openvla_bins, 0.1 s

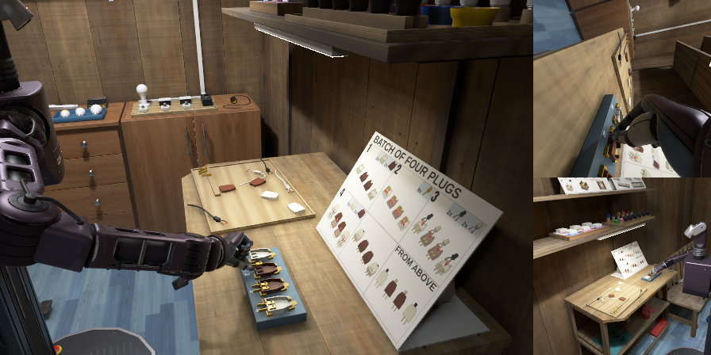R -41 191 871, 64 59 49, -9 -57 81, 0, tips 12 34 105, 14 44 106, 6 37 59, -9 34 52, -18 33 48. Base. Camera 587, -2 -91 -42

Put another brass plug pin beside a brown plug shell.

128 129 129 128 128 128 0 128 128 128 128 128 128 128 128 128 128 128 128 128 128 128 128 128 128
